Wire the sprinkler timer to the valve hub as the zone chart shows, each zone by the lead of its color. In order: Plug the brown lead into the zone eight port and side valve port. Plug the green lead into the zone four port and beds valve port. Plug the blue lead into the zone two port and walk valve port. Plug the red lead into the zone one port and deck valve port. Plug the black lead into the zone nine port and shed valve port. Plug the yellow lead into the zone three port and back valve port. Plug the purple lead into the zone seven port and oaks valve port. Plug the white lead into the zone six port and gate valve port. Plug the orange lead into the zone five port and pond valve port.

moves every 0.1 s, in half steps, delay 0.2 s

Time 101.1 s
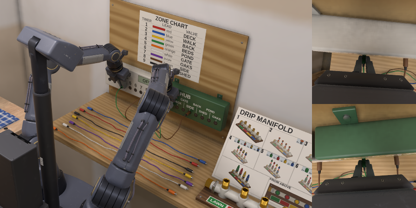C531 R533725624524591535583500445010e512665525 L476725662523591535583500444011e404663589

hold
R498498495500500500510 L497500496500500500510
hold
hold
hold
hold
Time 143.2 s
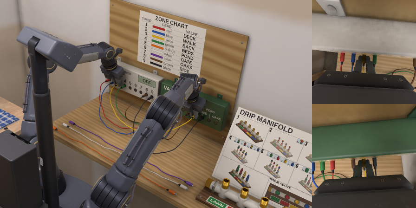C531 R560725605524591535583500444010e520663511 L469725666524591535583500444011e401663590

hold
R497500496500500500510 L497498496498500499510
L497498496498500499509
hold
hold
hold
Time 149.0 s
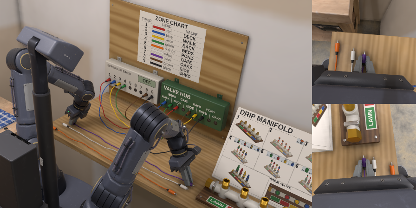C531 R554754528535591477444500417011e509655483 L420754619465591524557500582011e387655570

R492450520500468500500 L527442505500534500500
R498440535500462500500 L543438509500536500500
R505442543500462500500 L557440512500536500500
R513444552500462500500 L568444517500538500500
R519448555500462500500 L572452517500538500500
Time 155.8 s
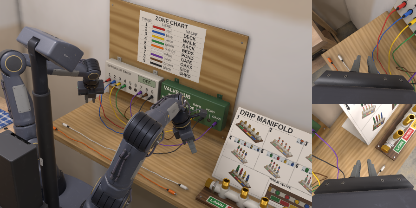C531 R555727544542591504508501400020e504655470 L439726623487591540595500531021e379654564

R478550439500538500500 L425546470500462500500
R485550451500538500500 L441550476499462502500
R491548461499540502500 L454552480499462502500
R498540474499538502500 L470546489500462500500
R500532482500534500500 L481536493500464500500
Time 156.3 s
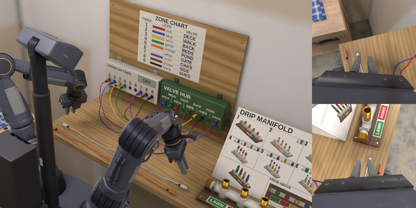C531 R548740527541591489472501404020e503656465 L418739615473590533578500563021e372655559

R501524489500528500500 L490526493500472500500
R501514494500518500500 L496516495500482500500
R500504496500510500500
hold
hold
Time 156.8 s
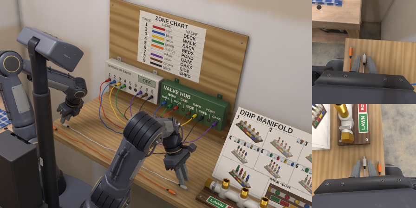C531 R548748523535591477446500416020e505655472 L413748613465590524557500582021e377655563

hold
R497512501 L503512499
R497524501 L504522500501498498500
R497526501 L502524501
R498520499 L500520500498500499500
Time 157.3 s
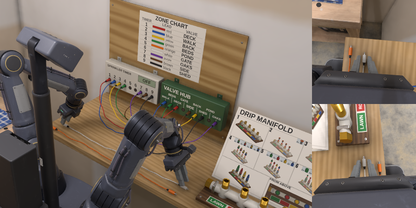C531 R548751523535591477445500417020e506655474 L414751613465591524556500583021e379655564

R498514499 L499514497
R498508499 L499510497
hold
hold
R498498499500500500480 L500498500500500500479
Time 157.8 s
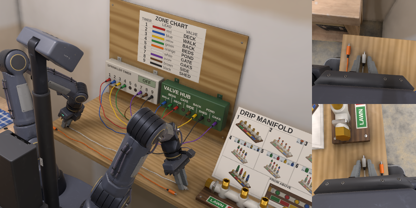C531 R548754523535591477445500417020e507655476 L414755613465591523556500583021e381655566

hold
hold
L499500497
hold
hold
hold
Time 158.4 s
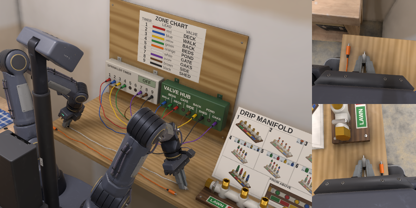C531 R548754523535591477445500417010e507655477 L414754613465591523556500583011e381655566

hold
R497490501500494500500 L499490497500506500500
R493476505500486500500 L503476499500514500500
R487458520501476498500 L513456505501526498500
R483444536500466500500 L527440509501534498500
R482440556500462500500 L544438516500536500500
R483440570500462500500 L559438524502538501500
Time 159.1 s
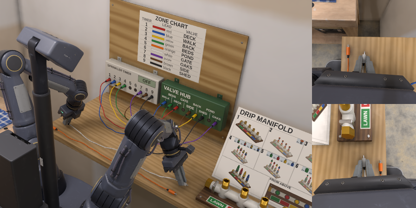C531 R546748526538591482457500410010e505655471 L416748614469591528567500574011e376655562

R485448580500462500500 L567446531502538501500
R488454584500462500500 L572454531500538500500
R490458587500462500500 L575458533500540500500
R492462588500462500500 L577462534500538500500
R493466591501462498500 L579466535501538498500
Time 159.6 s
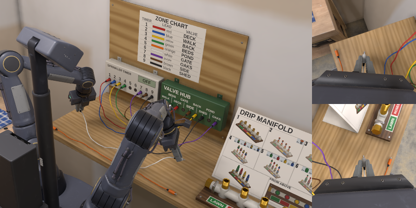C531 R542733547542591496492500400010e507655477 L434733621481591537589500546011e381654565

R492470593501460498500 L581470535501540498500
R493474591502462501500 L578474536501538498500
R497476593502462501500 L578476536501538498500
R498480594500462500500 L580480537503538499500
R499484592501462498500 L579484539502538501500
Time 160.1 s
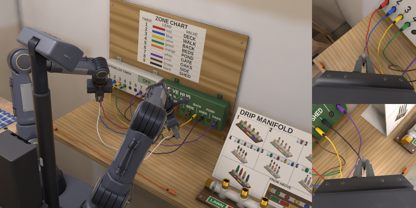C531 R541726570541591510524500403010e509655488 L453725630494591541599500515011e389655571

R501488593503462499500 L579488539500538500500
R503492590502462501500 L574492539501538498500
R505498581500462500500 L566498537501538498500
R506504566501462498500 L555504533501538498500
R506508553503460499500 L544508528501538498500
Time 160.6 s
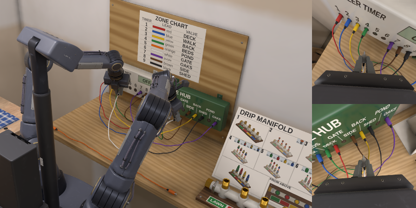C531 R541722596534591524557500418010e513658504 L475722641509591541598500479011e401658580

R507508538502464501500 L530508520500536500500
R505506525500472500500 L519506512500530500500
R502506513501480498500 L510506507501520498500
R500502504
L501500498500502500500
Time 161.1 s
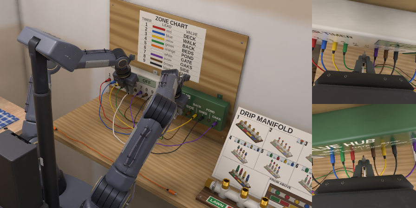C531 R543725609525591533581500441010e518662512 L486724648522591536585499448011e406662587

R499500497
hold
R501498498 L498500499
R505498503499500502500 L501500503502500501500
R510500507 L505502507
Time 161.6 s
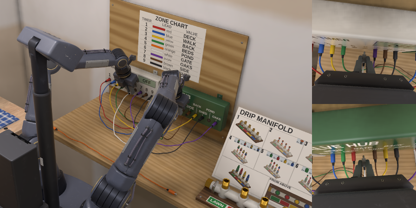C531 R543725610524591535583500444010e518662512 L487725649524591535583499445011e406663588

R511500510 L508500511502502501500
R508498511 L507498513
R509496514503500499500 L509498514
R511498517504500497500 L511498517504500497500
R516500522505500496500 L512500520
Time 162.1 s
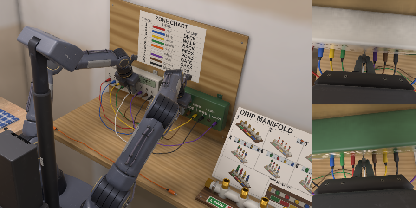C531 R546725612523591534583500444010e519664515 L489725651524590535583500444011e408664589

R516500522505500496500e510510512 L514500521505500496500e507510513
R513500518 L511500517e503508511
hold
hold
R504502505503500499500 L502500505503500499500
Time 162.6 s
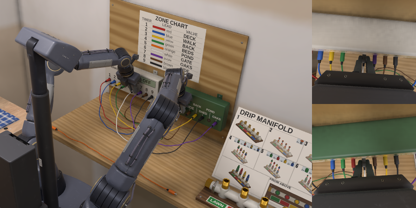C531 R547725614524591535583500444010e520666517 L490725653524590536583500444011e410666591

R497502496500500500500 L496500495500500500500
R497502494
L496500495
hold
hold
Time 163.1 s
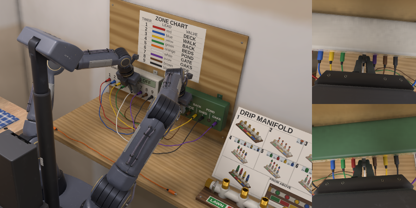C531 R547725614523591535583500444010e520665516 L490725653524590535583500444011e409665591

R497502496500500500510 L497500496499500502510
hold
hold
hold
R499498497 L497498496
hold
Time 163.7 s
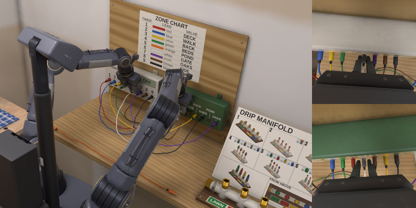C531 R546725614523591535583500444020e520665516 L489725652523591535583501444021e409665591

R497494492500504500500 L496494495500496500500
R495488484500510500500 L488488489500490500500
R490480463500520500500 L470480475501480498500
R485476438500530500500 L448476461501470498500
R483478416500536500500 L428478453500464500500
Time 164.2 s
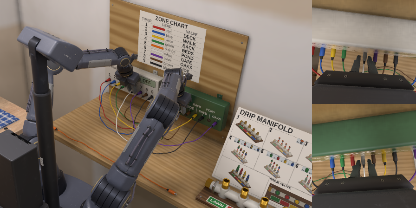C531 R546724611525591533580500440020e519664515 L487724651521591536586500449021e408664590

R484484401500538500500 L414484448500462500500
R487494396500538500500 L411494446500462500500
R487500392500538500500 L406500446499462502500
R488504390497538501500 L403506447499460502500
R489508391497538501500 L403508449500462500500
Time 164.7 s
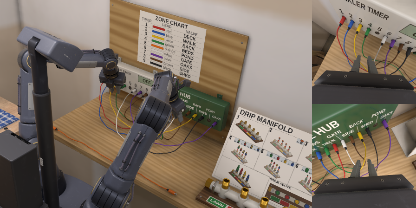C531 R542720587535591524555500416020e512657498 L466720638509590542598500480021e395657577

R491512392500540500500 L403512449500462500500
R489516392500540500500 L404516450499460502500
R489520395499538502500 L408520452499462502500
R491522396499538502500 L408524452500462500500
R492528394498540499500 L404528450500462500500
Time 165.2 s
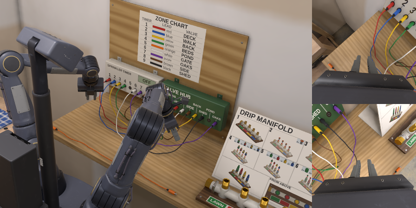C531 R539723558541591509521500402020e507655477 L440723624493590542599500517021e379655564

R491532396498538499500 L408532452498462499500
R491538401499538502500 L410540455497462501500
R493544406499538502500 L416546458499462502500
R495548419500538500500 L428548465500462500500
R496550435500538500500 L441548471500462500500
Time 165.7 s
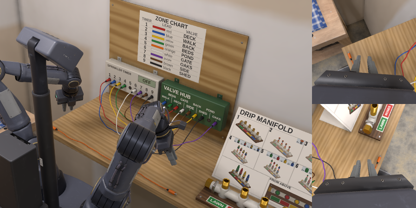C531 R537734527541591492481500402020e500658458 L413734611477590536584500554021e363657550

R496548451498538499500 L457548480500462500500
R498542470497538501500 L472544488500462500500
R500534482499534502500 L483536493499468502500
R500524491500524500500 L492522498499478502500
R498512495500514500500 L495512497500486500500
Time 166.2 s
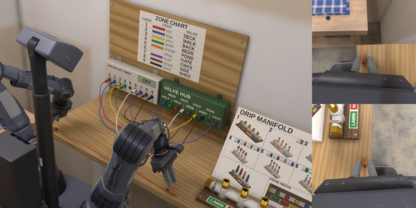C531 R536745516536591479451499413020e499657459 L402746606467590527563500578021e364657550

R498504499
hold
hold
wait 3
L502500501
hold
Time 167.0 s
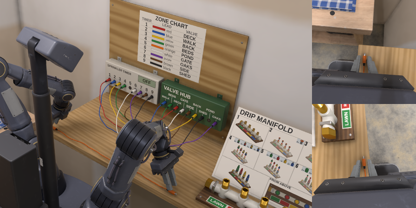C531 R536748515534591476443499418020e501656463 L402748606465590524556500583021e367656553

hold
hold
R501512498 L501510498
R500524500501500498500 L504522497
R500526500501498498500 L504526497
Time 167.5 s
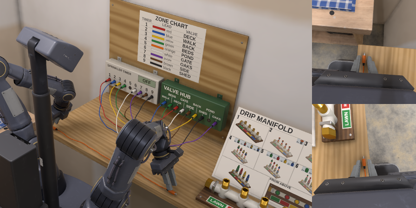C531 R536748515534591476443499418020e501656463 L402749606465590524556500583021e367656553

R500520500 L501522498499500497500
R498514499 L500514500
R498508499 L500508500
R500504500
hold
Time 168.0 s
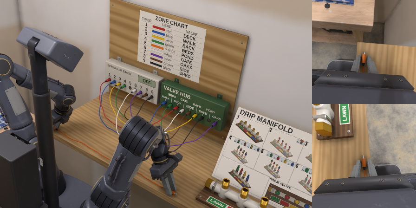C531 R536754515535590476444500417020e503656467 L403754606466591524556500583021e370655556

hold
R499498497502500501479 L498498499500500500479
hold
hold
hold
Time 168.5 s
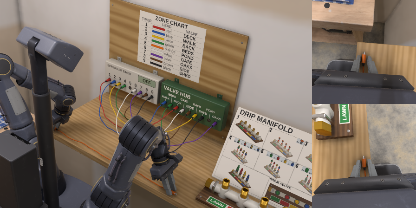C531 R536754515535591477444500417020e502656466 L403754606466591524556500583021e370655556

hold
hold
hold
hold
R500500500
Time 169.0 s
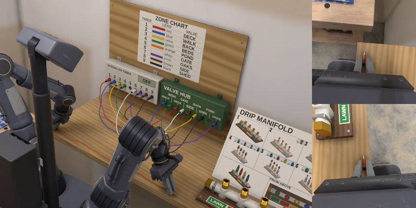C531 R536754515535591477444500417011e502656466 L403754606466591524556500583011e370655556

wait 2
R500488500500494500500 L501488498500506500500
R500476504501484498500 L507474499500514500500
R503456515501474498500 L520456506500524500500
R508440531498466499500 L535440516500534500500
R518436548498464499500 L551436527500536500500
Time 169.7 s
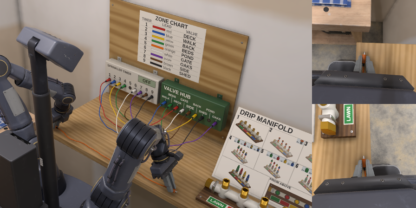C531 R537749517538591481454501411010e500656461 L405749606468591527565500576011e367656553

R526440563500462500500 L567440535502538501500
R533448571500462500500 L575448542502538501500
R535454575500462500500 L576454544500538500500
R536460578501462498500 L578460545500538500500
R535464579501462498500 L581464547501538498500
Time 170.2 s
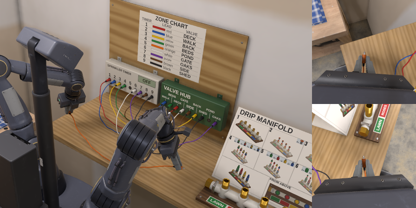C531 R543735532542591493484500401010e501656463 L421735615478591536585500552011e369656556

R536468578500462500500 L582468550501538498500
R537470580500462500500 L581472549500538500500
R541472582501462498500 L584474551500538500500
R540476584501462498500 L582476550501538498500
R538480583501462498500 L582480550501538498500
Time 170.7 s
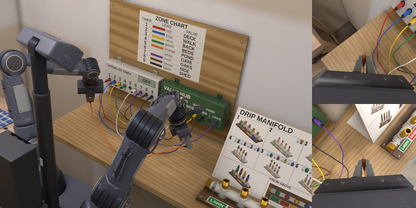C531 R553726554541591508520500402010e506655475 L443726628492591541598501518011e380655566

R537484580501462498500 L580484551503538499500
R540488579503462499500 L580488553503538499500
R538494579502462501500 L579492552501538498500
R534498570500462500500 L568500547500538500500
R527502557501462498500 L554504539501538498500
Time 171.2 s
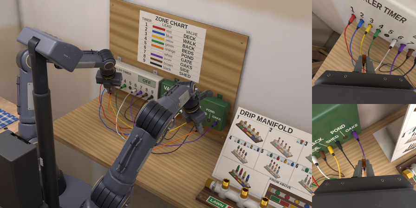C531 R566722579535591524556500417010e515657493 L468722644509591541598500479011e397658579

R520506544501462498500 L542506531501538498500
R515508535501464498500 L531508523501536498500
R510508523500470500500 L520508517500528500500
R503506511500480500500 L511506510500518500500
R501502503 L504502502501510498500
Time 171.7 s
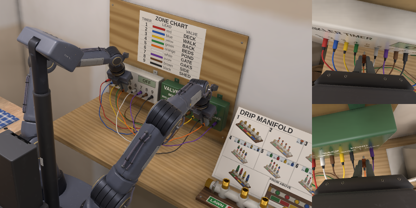C531 R571724591525591534581500441010e522662501 L479724653522591536586500448011e402663588

hold
hold
hold
R500500504500498500500 L503500504501500503500
R503502511 L505502507
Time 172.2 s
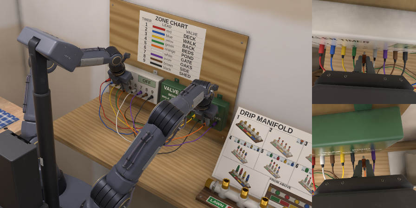C531 R572724592524591535583500444010e523662501 L480724653524590535583499444011e401663588

R507502513 L508502511
R507500513 L508500511
R509496514503500499500 L509498514501500498500
R510498516504500497500 L510498515504500497500
R512500520505500496500 L512500520
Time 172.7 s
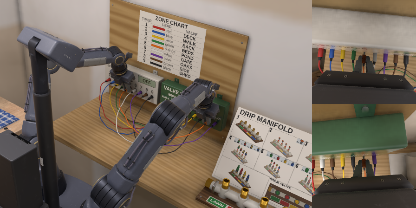C531 R573725594523591535583500444010e524663504 L482725656523591535583501444011e404664590

R514498521 L514500521504500497500
R511498517
hold
R510500516506500497500
hold
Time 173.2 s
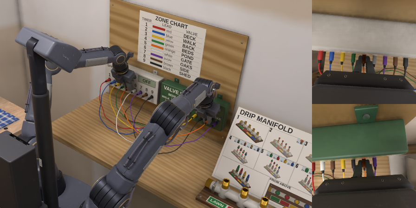C531 R574725596524591535583500444010e525665507 L483725657523591535583501445011e406666592

hold
R504500505504500497500 L504500505504500497500
R497500496501500498500 L497500496501500498500
R496500495500500500500 L496500495500500500500
R496500495 L496500495
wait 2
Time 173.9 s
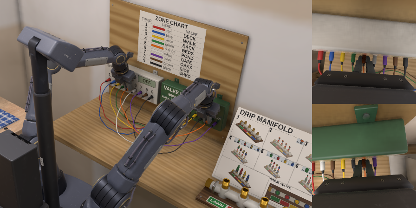C531 R574725596524590535583500444010e524664506 L483725657523591535583501445011e405665591

R497500496500500500510 L497500496500500500510
hold
hold
hold
hold
hold
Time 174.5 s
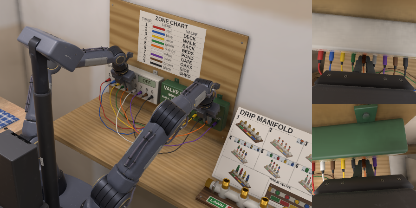C531 R574725596524590536583500444010e524664505 L483725657523590536583501445011e405665591

R497488494 L497488494
R491470486 L491470486
R480448474500500500524 L481448472500500500524
R469434456 L470434455
R459432440 L461432441
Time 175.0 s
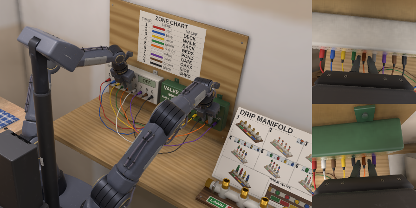C531 R573722594524590535583500444020e523663503 L482722656523591536583501445021e404664590

R453442430 L454440433
R453452430 L453452430
R456464437 L457464435
R465476450 L466476448
R476486465 L476486465
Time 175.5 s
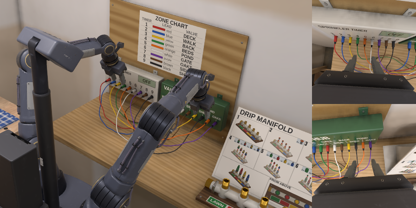C531 R562705577524590536583500444044e512656484 L470705638523590536583501445045e389656575

R488494480 L487494482
R496496491 L495496493
hold
hold
hold
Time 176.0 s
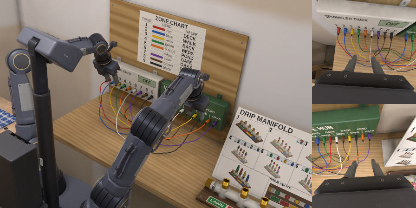C531 R557703571524590535583500444044e509655479 L466702632523591536583501445045e385655571

hold
hold
L496498498
hold
hold
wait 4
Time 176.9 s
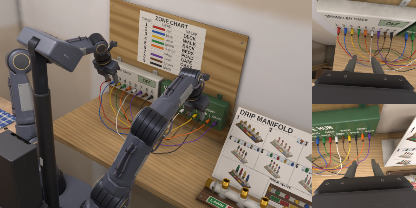C531 R557703571524591535583500444044e509655479 L466702632523591535583501445045e385655571

hold
hold
hold
hold
hold
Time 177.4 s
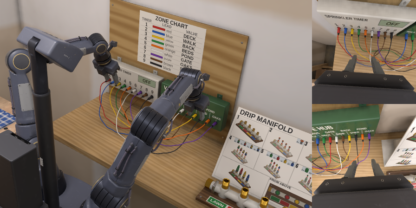C531 R557703571524591535583500444044e509655479 L466702632523591535583501445045e385655571

done
